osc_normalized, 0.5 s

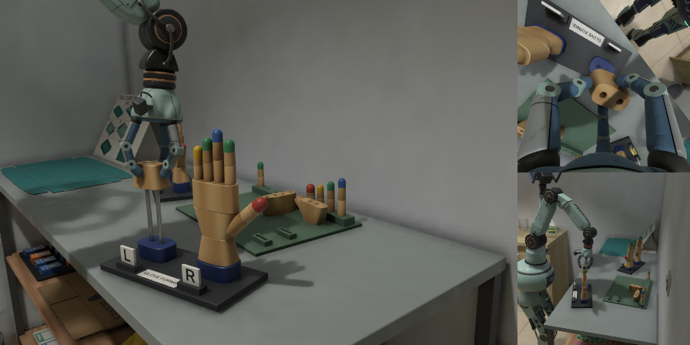R 384 -89 189, -15 -2 -99, -26 97 2, 41, tips 0 -27 145, 25 13 146, -26 14 146. Base. Camera 24 -882 372, 59 78 -22, 79 -61 -3

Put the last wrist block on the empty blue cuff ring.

[0.000, -0.002, -0.052, 0.005, 0.007, -0.009, 0.64, 0.000, 0.000, 0.000, -0.006, 0.004, -0.009, 0.000, 0.000, 0.000, 0.000, 0.000, 0.000]
